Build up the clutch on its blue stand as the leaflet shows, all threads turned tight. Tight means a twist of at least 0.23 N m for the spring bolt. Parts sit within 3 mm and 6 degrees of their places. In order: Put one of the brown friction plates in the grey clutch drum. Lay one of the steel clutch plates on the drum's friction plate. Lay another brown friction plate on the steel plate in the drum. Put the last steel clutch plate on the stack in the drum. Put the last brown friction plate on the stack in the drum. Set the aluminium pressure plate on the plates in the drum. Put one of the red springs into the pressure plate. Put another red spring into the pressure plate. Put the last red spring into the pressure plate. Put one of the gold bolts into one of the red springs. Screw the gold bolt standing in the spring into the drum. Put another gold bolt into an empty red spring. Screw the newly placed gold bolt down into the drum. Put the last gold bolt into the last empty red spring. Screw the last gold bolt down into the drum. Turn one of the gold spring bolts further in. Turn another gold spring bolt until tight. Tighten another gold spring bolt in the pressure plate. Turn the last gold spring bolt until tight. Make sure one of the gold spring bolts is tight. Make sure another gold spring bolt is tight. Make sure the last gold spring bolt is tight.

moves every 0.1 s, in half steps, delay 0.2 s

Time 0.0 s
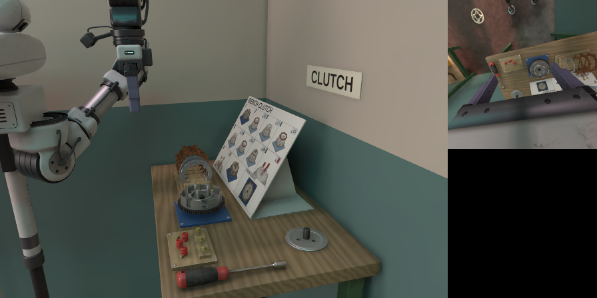C518 R451534435500600500477500597110e431520512

hold
B499499501
B498495503
B496490506
B494485509
B492480512
B491476514
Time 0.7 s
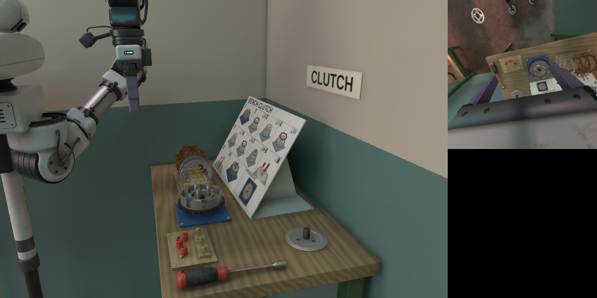C518 R451534434500600500476500597110e430520511

B489472517
B487468519
B486464522
B485462523
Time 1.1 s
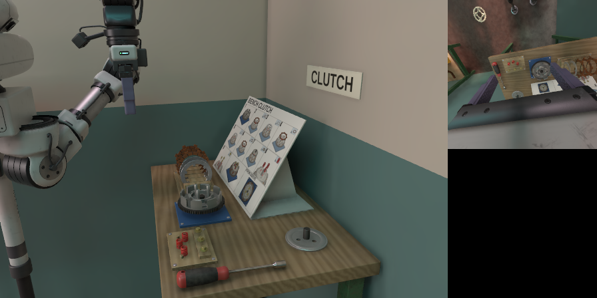C518 R450534429500600500473500596110e425520504

B484459525
B484457526
B483456527
B483455527
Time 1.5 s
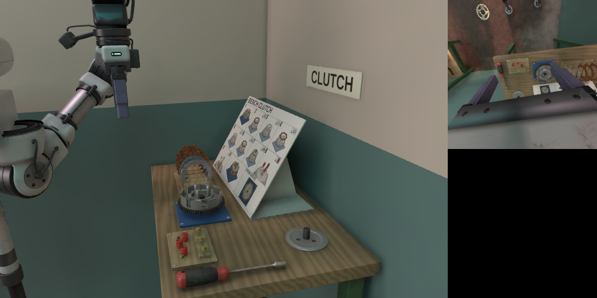C518 R447534420500600500466500594110e418520493

B483455527
B483455527
B483456527
B484458526
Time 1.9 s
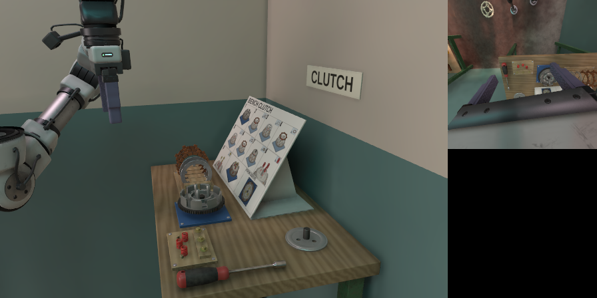C518 R446534410501600500460500591110e411520480

B485460524
B485463523
B486465521
B488469519
